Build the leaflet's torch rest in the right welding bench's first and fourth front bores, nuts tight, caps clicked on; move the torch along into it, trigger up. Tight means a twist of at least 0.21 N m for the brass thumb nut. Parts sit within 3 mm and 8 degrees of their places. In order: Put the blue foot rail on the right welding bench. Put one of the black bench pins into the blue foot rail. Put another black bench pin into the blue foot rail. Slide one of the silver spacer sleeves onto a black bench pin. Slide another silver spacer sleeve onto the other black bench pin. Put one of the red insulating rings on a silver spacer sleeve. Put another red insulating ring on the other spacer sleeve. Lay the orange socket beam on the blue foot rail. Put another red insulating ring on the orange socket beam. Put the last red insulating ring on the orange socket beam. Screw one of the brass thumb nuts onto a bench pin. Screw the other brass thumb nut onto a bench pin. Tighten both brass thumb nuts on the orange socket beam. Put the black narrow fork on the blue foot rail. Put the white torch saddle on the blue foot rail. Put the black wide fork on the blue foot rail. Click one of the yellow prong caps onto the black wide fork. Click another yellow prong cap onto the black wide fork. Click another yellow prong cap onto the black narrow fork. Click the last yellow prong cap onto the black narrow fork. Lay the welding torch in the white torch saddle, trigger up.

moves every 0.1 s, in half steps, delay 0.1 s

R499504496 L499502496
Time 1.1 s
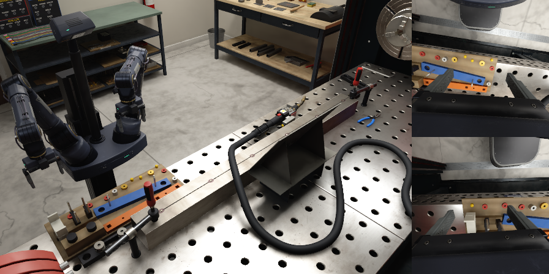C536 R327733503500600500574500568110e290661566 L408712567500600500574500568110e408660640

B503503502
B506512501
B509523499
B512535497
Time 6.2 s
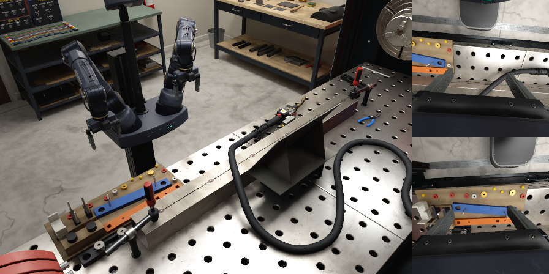C536 R384714537500600500574500567110e355640596 L472691600500600500578500563110e476638669

R510560453499446502500 L559522562
R510566448499440502491 L564524570
R509568446500438500500 L567526573
R510568444500438500493 L567526573
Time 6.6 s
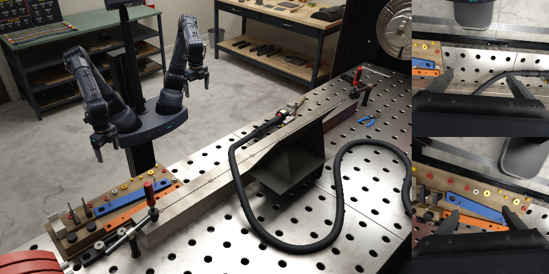C536 R386726528500600500543500590088e360643585 L484696614500600500578500563110e478637683

R510568444500438500500 L569526574
R510568444498438499493 L569526574
R509570446498438499500 L569526574
R509570446499440502494 L567526573
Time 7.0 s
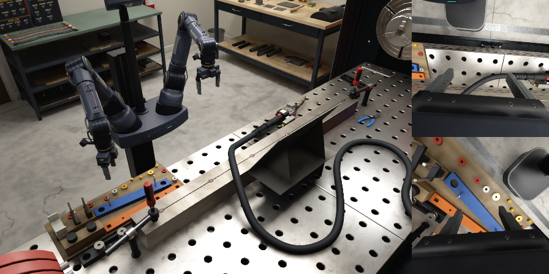C536 R388741517500600500499500600074e365650572 L498702631500600500578500563110e477638695

R510562448499444502500 L565524572
R508558452498450499500 L569524574
R506542464498462499500 L570526575
R505526475500476500500 L570526575
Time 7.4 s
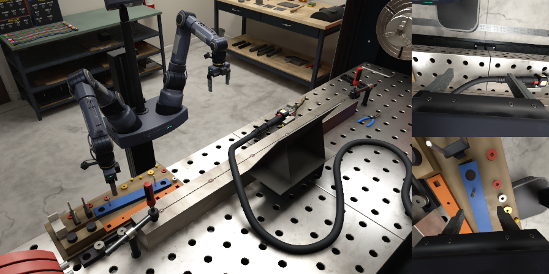C536 R390755508500600500458500591068e367659561 L512708647500600500578500563110e475639703

R503512486500490500500 L570526575
R500506491500498500497 L569524574
L570526575
L570526575
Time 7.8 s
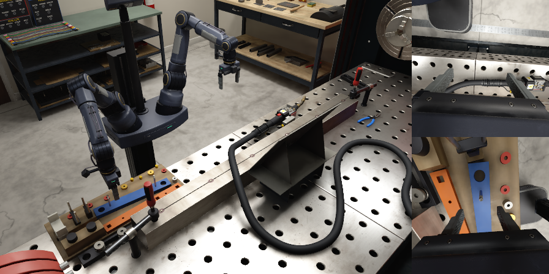C536 R390758505500600500448500586068e368662558 L527714665500600500578500563110e474639704

L572526576
L569526574
L566526571
L560522565
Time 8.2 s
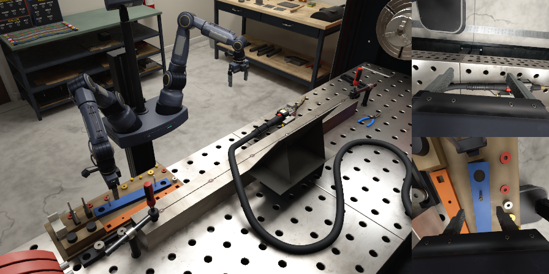C536 R390758505500600500448500586065e368662558 L541719681500600500578500562110e478639699

L547516551
L535512535
L522506519
hold
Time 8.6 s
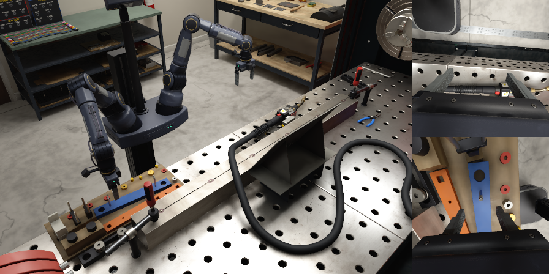C536 R390758505500600500448500586065e368662558 L550723692500600500578501562110e484640692

hold
hold
L507500499
hold
R501502489
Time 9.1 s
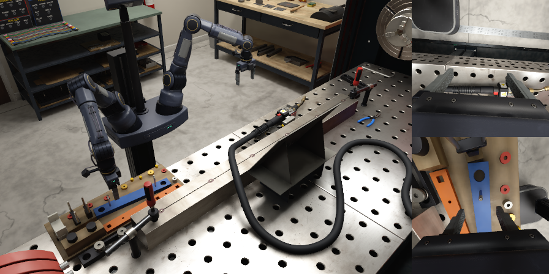C536 R390758505500600500448500586065e368662558 L551723693500600500578500563110e484640692

R502502488
hold
hold
R503504495
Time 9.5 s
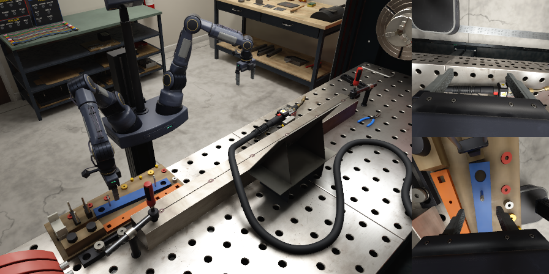C536 R390758505500600500448500586065e368663558 L551723693500600500578500563110e484640692

R512508500
R521512507
R537518520
R550524530
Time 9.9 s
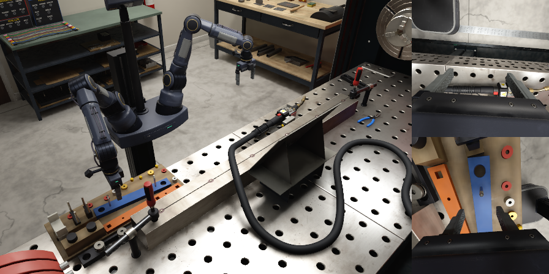C536 R393760507500600500449500586065e369662557 L551723693500600500578500563110e484640692

R557528534
R555530533
R540538522501498498500
R525548512
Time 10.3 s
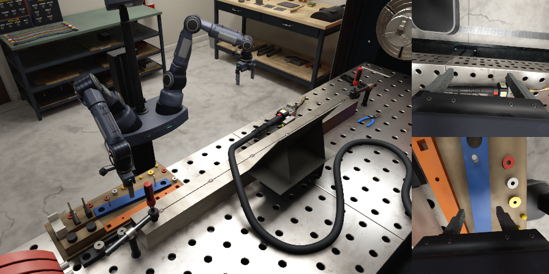C536 R405766515500600500448500586065e374662557 L551723693500600500578500563110e484640692

R513552501
R505550496
R501540494
R501528494
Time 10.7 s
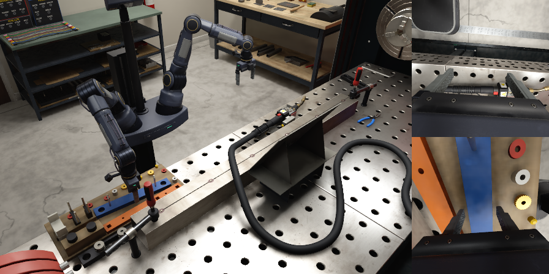C536 R407777517500600500448500585065e377667554 L551723693500600500578500563110e484640692

R502514492
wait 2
R501502494500500500460
R501502494500500500460
R501502494500500500460
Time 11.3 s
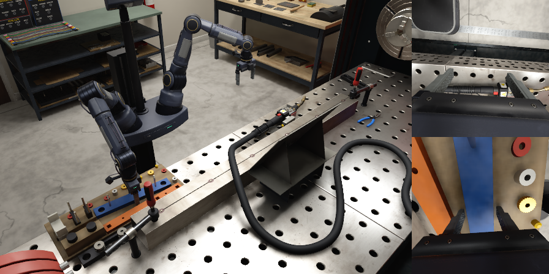C536 R407779517500600500448500585065e378669552 L551723693500600500578500563110e484640692

hold
R501504494500500500460
R501504494502500501460
R501504494502500501490
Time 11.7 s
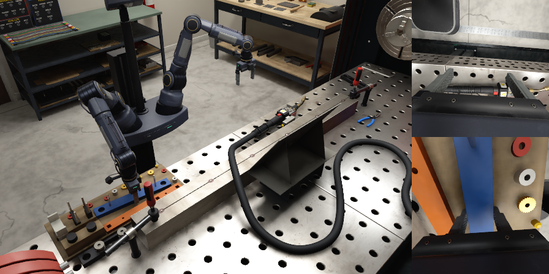C536 R407779517501600500448500585050e378668553 L551723693500600500578500563110e484640692

R501504494500500500490
R501504494500500500490
hold
hold
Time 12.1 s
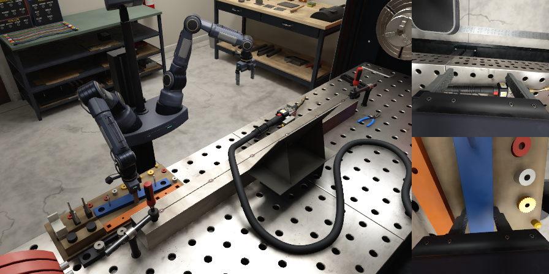C536 R407779517500600500448500585050e378669553 L551723693500600500578500563110e484640692

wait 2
R502488492
R503468495
R515438502
R527420517
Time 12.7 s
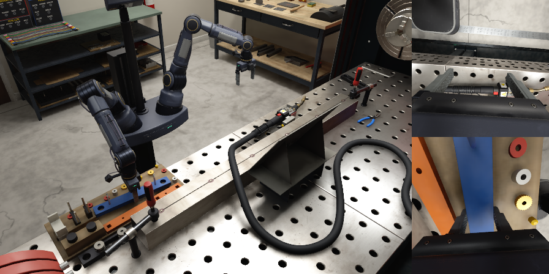C536 R407775517500600501448500585050e377667554 L551723693500600500578500563110e484640692

R549440539500498500500
R570474559
R583494573500496500500
R579500571500496500500
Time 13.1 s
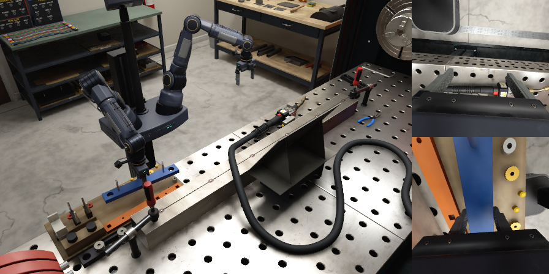C536 R419765528500600500447500585050e380660560 L551723693500600500578500563110e484640692

R579502571503496499500
R581502572502496501500
R583502573500496500500
R587502575501494498500
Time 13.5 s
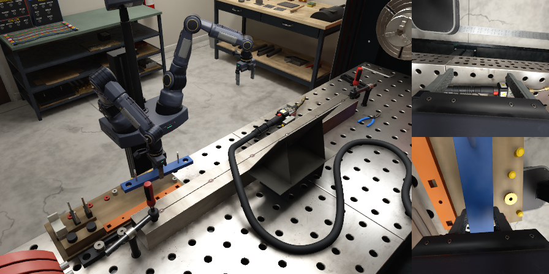C536 R436767545499600500445500584050e390658563 L551723693500600500578500563110e484640692

R585502574
R585502574500496500500
R583502573500496500500
R585502574500496500500
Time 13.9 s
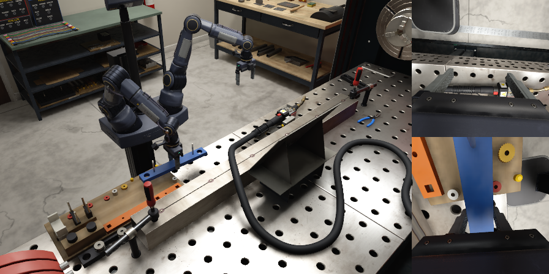C536 R454768562500600500443500582050e403659568 L551723693500600500578500563110e484640692

R583502573500496500500
R585502574501496498500
R583502573501496498500
R586502577500496500500
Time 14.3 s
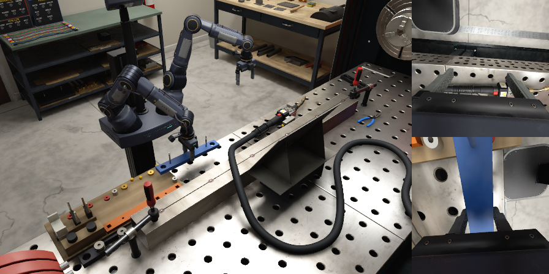C536 R471770579500600500441500581050e417662574 L551723693500600500578500563110e484640692

R586502577500494500500
R583502573
R581504572501496498500
R573502566
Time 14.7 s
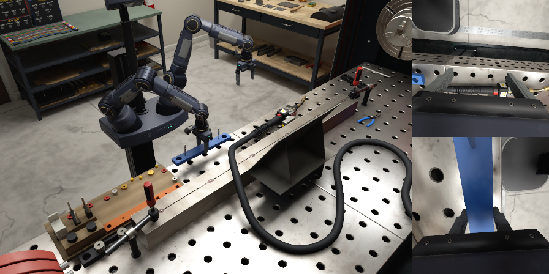C536 R488771596499600500439500579050e431668583 L551724693500600500578500563110e484640692

R561500552
R542498532501498498500
R523498513
hold
